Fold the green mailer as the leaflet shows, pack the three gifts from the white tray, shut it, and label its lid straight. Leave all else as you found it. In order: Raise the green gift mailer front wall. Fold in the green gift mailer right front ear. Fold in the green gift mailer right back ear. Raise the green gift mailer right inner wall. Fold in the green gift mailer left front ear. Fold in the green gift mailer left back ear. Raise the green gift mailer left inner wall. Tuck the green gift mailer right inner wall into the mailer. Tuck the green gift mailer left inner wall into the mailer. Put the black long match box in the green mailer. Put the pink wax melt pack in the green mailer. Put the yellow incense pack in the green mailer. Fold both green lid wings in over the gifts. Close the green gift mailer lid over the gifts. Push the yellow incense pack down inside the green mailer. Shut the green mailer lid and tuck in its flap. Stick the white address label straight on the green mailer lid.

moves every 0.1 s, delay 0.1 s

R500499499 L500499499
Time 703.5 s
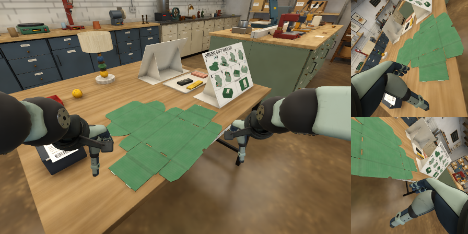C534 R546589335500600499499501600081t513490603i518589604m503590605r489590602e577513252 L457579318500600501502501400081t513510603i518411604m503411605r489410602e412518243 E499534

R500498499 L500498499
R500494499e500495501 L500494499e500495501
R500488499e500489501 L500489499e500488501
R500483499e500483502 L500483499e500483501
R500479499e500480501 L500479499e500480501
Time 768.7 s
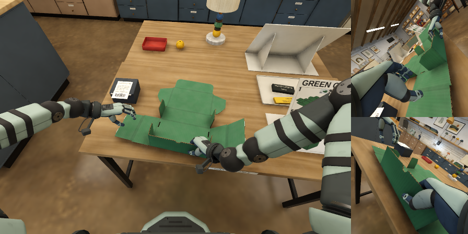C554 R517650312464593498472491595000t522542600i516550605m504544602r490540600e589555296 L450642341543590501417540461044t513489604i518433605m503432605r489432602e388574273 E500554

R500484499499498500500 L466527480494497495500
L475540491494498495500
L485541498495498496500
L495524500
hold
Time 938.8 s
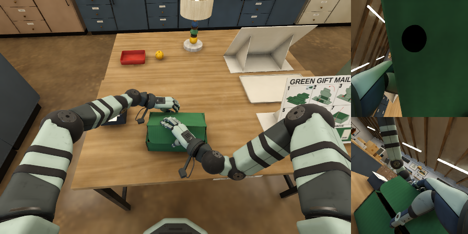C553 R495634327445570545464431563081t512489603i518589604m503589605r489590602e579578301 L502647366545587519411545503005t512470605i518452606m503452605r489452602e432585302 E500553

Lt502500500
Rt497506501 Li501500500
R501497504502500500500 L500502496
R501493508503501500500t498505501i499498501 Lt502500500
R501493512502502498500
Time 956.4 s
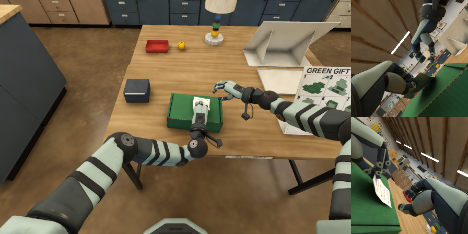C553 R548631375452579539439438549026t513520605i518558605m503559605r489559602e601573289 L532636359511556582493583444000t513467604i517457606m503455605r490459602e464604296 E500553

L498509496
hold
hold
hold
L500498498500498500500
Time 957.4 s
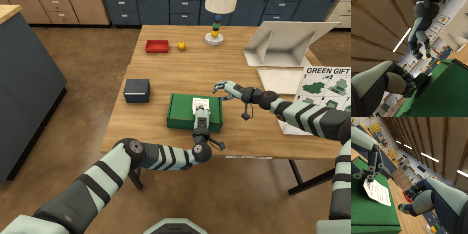C553 R548631375452579539439438549026t513520605i518558605m503559605r489559602e601573289 L532638358505556583497583444000t513467604i517457606m503455605r490459602e469606293 E500553

hold
hold
hold
R481498503
R463497507
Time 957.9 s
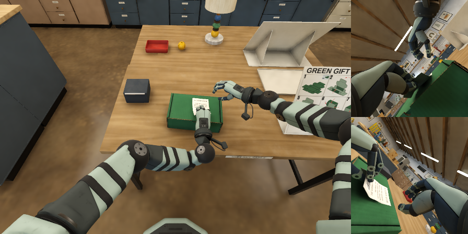C553 R545631376452579539439438549026t513520605i517558605m503559605r489559602e599573290 L533638358502556583499583444000t513467604i517457606m503455605r490459602e471606292 E500553

R454499509
R458503508
R469511505
R483519502
R493519500
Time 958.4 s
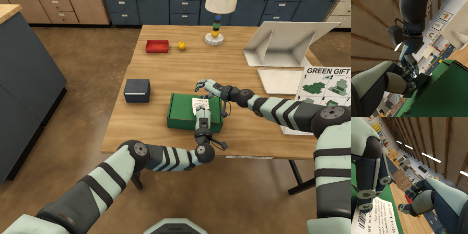C553 R528635380452579539439439550026t513520605i518558605m503559605r489559602e589577296 L533638358502556583499583444000t513467604i517457606m503455605r490459602e472606292 E500553

R497516499
R499511499
R499509499 Li500501499
R499505498 Lt500499500i500501500
Rt499498500 Lt500501500i499500500
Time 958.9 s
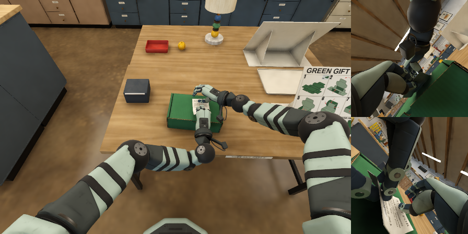C553 R527641380452579539439438549023t513523604i518558605m503559605r489559602e587581297 L533638358502556583499583444000t513467604i517457606m503455605r490459602e472606292 E500553

Rt499496500 Li499500500m500499500r500499500
Lt500501500i500499500m500498500r500498500
R499502499t499494501 Lt500502500
L499499499t500503500i500495501m500496500r500496500
Rt499493501 Lt500507500i500488500m500493500r500492500
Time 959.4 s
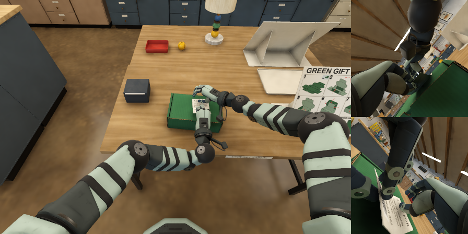C553 R527641380452579539439438549024t513523604i518558605m503559605r489559602e587582297 L533638358502556583499583444002t513470604i517458605m503453605r490456602e472606292 E500553

Rt499493501 Lt500508499r500492500
Rt499492501 Lt500508500i501490500m500497500r500493500
Li501497499
Rt499492501 Lt500503500i501500500
hold
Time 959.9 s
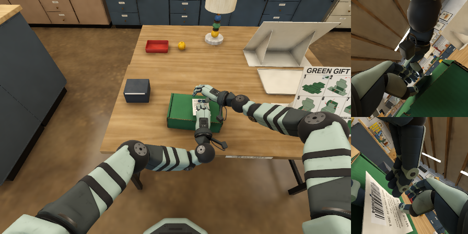C553 R527641380452578539439438549024t513522604i518558605m503559605r489559602e587581297 L533638358502556583499583444019t513479604i518447605m503447605r490447602e472606292 E500553

Rt499491501 L499499495i500501500
L499498492t499500500
L498498491t499498500
Rt499490502 L498498492t500496500e501493503
L498498493t500495500e502492503
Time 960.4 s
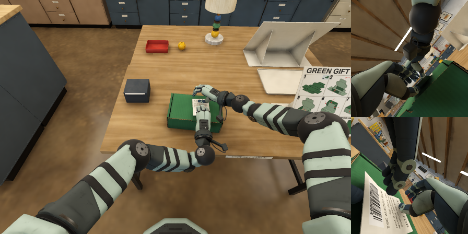C553 R527641381452578539439438549025t513521604i518558605m503559605r489559602e587581297 L533638356502556583499583444018t512478604i518447605m503447605r490447602e473605293 E500553

L498498493e502492503
Rt498490501 L499499492e503493502
L498498492499501500500e502491504
L495498489497506500500e492484510
Rt498489500 L491499487495512500500e482479515
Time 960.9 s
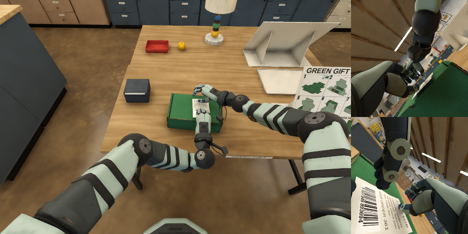C553 R527640381452578539439438549025t513521605i518558605m503559605r489559602e587581298 L532637351505557582496582443014t513474604i518447605m503447605r490447602e473598296 E500553

L489499487494514500500e473479516
R500503498 L489499487493514501500e466481515
R501496498 L489496489492514502500
R504489497t499489501 L489492491491514503500
R514485495 L489488494490513504500
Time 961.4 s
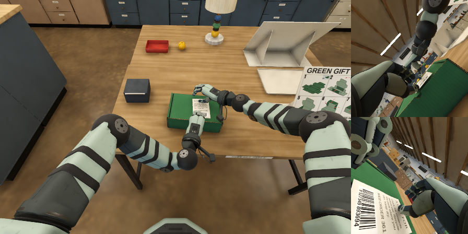C553 R527639380452579539439438550033t511513605i518558605m503559605r489559602e588579297 L527636345522568570478573436014t513474604i518447605m503447605r490447602e454589303 E500553

R524486492t501502500e519493490 L489485496490513505500
R534491489t501508500 L488484498490512506500
R538498488t501509499 L488485499490511506500
R532506490 L491492499493507504500
R520512494
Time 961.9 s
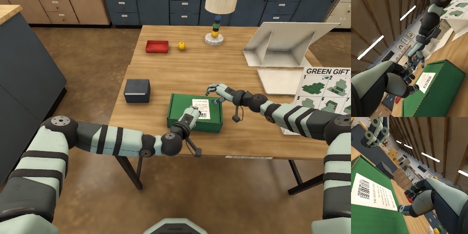C553 R544637376452579539439438549028t512519604i518558605m503559605r489559602e599577291 L523630344527580553459559431014t513474604i518447605m503447605r490447602e426590299 E500553

R509515497t500501500
R503513498 L499500500
R499508498
L498499499
Rt500497501
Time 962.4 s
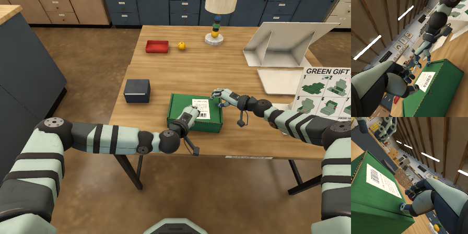C553 R547642375452579539439438549024t512523604i518558605m503559605r489559602e598581291 L522630344527581552459559431014t513474604i518447605m503447605r490447602e426590299 E500553

Rt500496501
Rt500495501
hold
Rt500494501
Rt500493501 L499501500
hold
Rt500492501
Rt500492502
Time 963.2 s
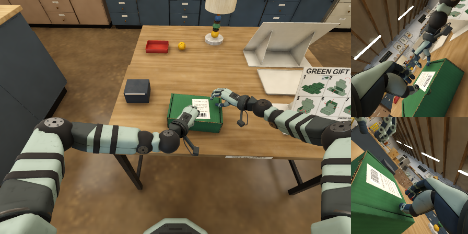C553 R547641375452579539439438549024t512522604i518558605m503559605r489559602e598581291 L522631345527581552459559431014t513474604i518447605m503447605r490447602e426590299 E500553

hold
Rt501491502 Lt504499501i500496501m500499501
Lt522490498i501478501m500489504r499495502
Lt538474488i503456494m500462503r498476503
Rt500491501 Lt538460474i504446482m500439490r496452495
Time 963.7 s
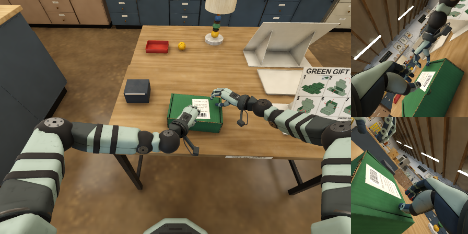C553 R547641376452579539439438549025t513521605i518558605m503559605r489559602e598581291 L522631345527581552459559431023t535465603i519425606m503433610r489439604e426590299 E500553

Rt500490500 Lt518454464i503457478m501441478r497445483
Lt497462469i502476482r498459479
Lt490478482i501490490m501485488r499482487
Rt500490501 Lt495491492i500496495m500494494r499492493
Lt495496498i500498497m500497497r500496496
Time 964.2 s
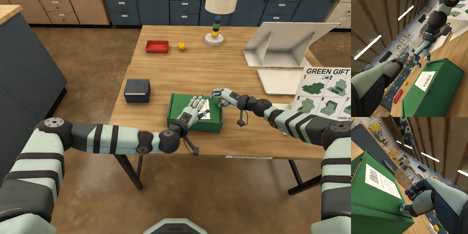C553 R547641376452579539439438549026t513521604i518558605m503559605r489559602e598581291 L522631345527581552459559431026t551415564i522381583m504374588r485383586e426590299 E500553

L501505506497502500500t496498500r500496497
Rt500490501 L503516518491504502500t497499500r500498498e501513497
L504525527486505503500
L504529529484505503500r500499498
Rt501489501 L505529527484504502500r500498497
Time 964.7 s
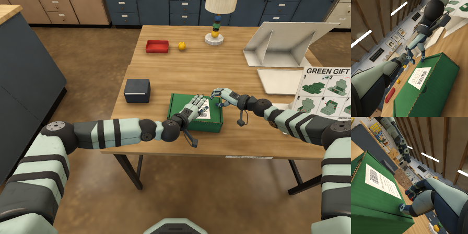C553 R547641376452578539439438549026t512520604i518558605m503559605r489559602e598581291 L524640354527589536452545425025t547413563i522380581m504372586r485380584e429593299 E500553

L506528523486503502500r500498497
Rt500489502 L506525518490502502500
L506521512495501501500e520510500
L505517505498501500500
L504513502
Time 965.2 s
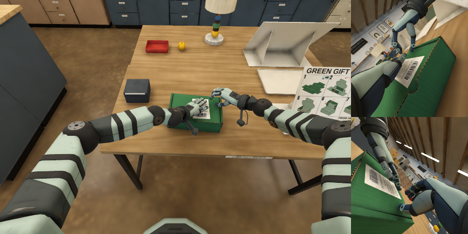C553 R546640376452578540439438549026t513520605i518558605m503559605r489559602e598581291 L528653362526595520448531420025t547413563i522380581m504372586r486380584e440597300 E500553

L502508495
L500506484
Rt501489500 L499505476r500499499
L498504473r500501500
L497503472r500501500
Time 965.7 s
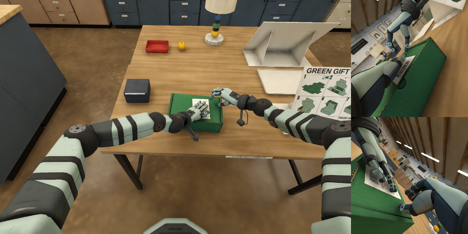C553 R546641376452578539439438549026t513520605i518558605m503559605r489559602e598581291 L528654356526594521448532421026t547413563i522380581m503369583r485376580e438598300 E500553

L497502472m501503503r500501500e490505496
L498502473m501503504r501502501e491506496
L498502473i500500501r501504504e492505496
L494502479r501505506
L488502489m500504505r500503504
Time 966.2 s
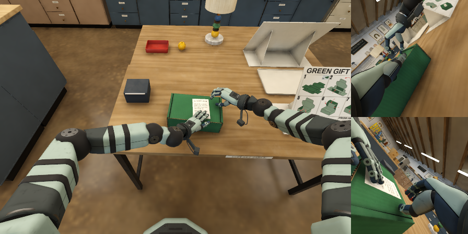C553 R546641376452578539439438549026t513520604i518558605m503559605r489559602e598581291 L527655343526594521448532421026t547413563i522379581m504369583r485377579e432600298 E500553

L483502497
L481502500
L484502506r499503504
L491502516m498503503
Rt501488501 L496502524e508500503
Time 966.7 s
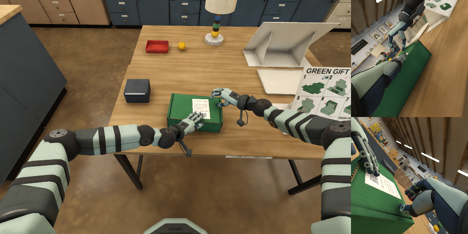C553 R547641376452578540439438549026t512520604i518558605m503559605r489559602e598581291 L521655345527594521448533421026t547413563i522380582m505370585r486378581e427598297 E500553

L499502526m497503504r498503504
L500502527m497504504r498503504
L500502526
L499502526
L499503526r498503503
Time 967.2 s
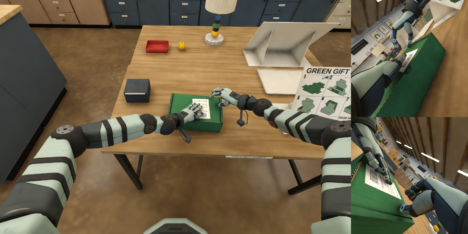C553 R546641376452578540439438549027t512520604i518558605m503559605r489559602e598581291 L522654358527594522448533421025t547413563i522380582m504371586r486378582e431597299 E500553

L499503520m497504504
L498503511
hold
Lm497504505r498503503
Rt501489502
L503504501m497503504r497503503
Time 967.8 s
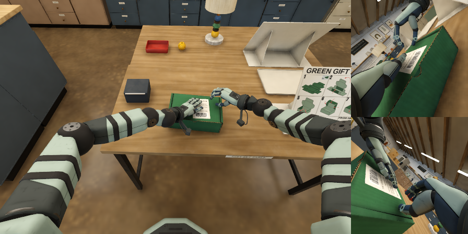C553 R546641376452578540439438549027t512520604i517558605m503559605r489559602e598581291 L522654364527594522448533422025t547413563i522380582m504372586r486378582e435596300 E500553

L513504501498499502500e517504501
Rt502489501 L521504500m498503503
L525504499498500502500m500503503
Rt502490500 L520504492m501502503r501502503
L510504479m502503503
